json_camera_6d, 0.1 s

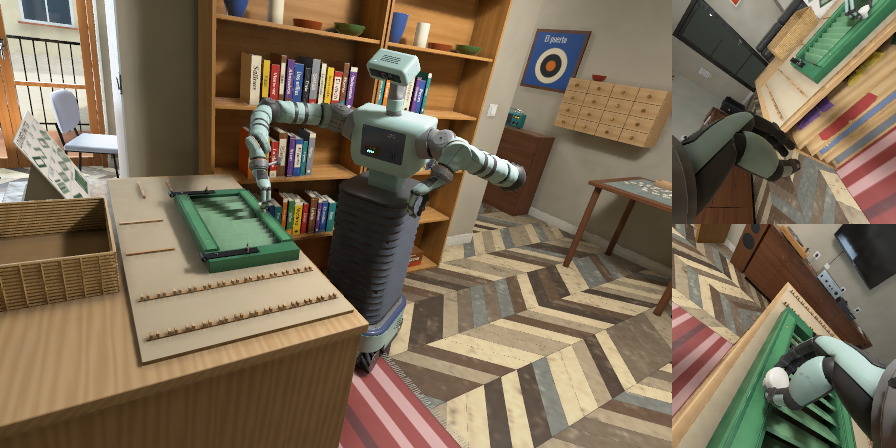R -243 -65 1338, -14 90 40, 34 43 -84, 24, tips 13 20 104, 20 57 105, 5 57 105. L 232 -32 1158, -13 91 40, 81 -13 57, 12, tips 12 -27 104, 20 -51 105, 6 -52 105. Base. Camera 600, 13 -90 -40
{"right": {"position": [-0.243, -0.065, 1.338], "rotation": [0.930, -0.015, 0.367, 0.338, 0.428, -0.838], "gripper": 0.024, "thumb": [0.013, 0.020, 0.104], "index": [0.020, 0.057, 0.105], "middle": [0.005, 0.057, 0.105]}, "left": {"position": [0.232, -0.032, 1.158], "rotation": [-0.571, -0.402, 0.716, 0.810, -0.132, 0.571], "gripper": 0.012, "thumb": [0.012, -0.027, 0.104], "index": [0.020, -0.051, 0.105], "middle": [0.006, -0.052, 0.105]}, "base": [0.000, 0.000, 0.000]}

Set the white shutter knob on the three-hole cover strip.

{"right": {"position": [-0.244, -0.065, 1.338], "rotation": [0.930, -0.014, 0.367, 0.338, 0.428, -0.838], "gripper": 0.030, "thumb": [0.013, 0.016, 0.104], "index": [0.020, 0.060, 0.105], "middle": [0.005, 0.060, 0.105]}, "left": {"position": [0.231, -0.032, 1.158], "rotation": [-0.571, -0.402, 0.716, 0.810, -0.132, 0.571], "gripper": 0.012, "thumb": [0.013, -0.027, 0.104], "index": [0.020, -0.051, 0.105], "middle": [0.006, -0.052, 0.105]}, "base": [0.000, 0.000, 0.000]}
